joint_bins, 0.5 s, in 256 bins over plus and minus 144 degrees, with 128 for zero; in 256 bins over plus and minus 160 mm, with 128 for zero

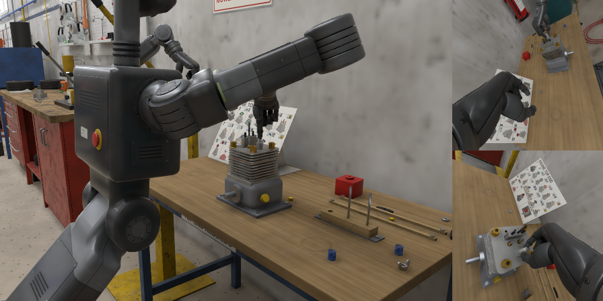R joints 123 38 -110 121 -96 47 -138, 420 -37 997, 0 0 -100, 69 73 0, 0, tips 15 36 124, 16 59 125, 7 44 74, -10 40 65, -21 39 59. L joints 86 74 -45 96 114 -96 -30, 410 365 1113, -1 -1 -100, -50 87 0, 15, tips 15 -26 124, 15 -68 125, 7 -43 74, -10 -40 66, -22 -39 60. Torso joints 251. Base. Camera -352 -892 1233, 58 78 -24, 80 -60 -1

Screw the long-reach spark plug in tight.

131 123 127 131 119 139 159 0 129 134 126 129 121 125 128 128 125 128 128 126 129 129 126 128 128 128 128 128 128 128 38 128 128 128 128 128 128 128 128 128 128 128 128 128 128 128 128 128 128 128
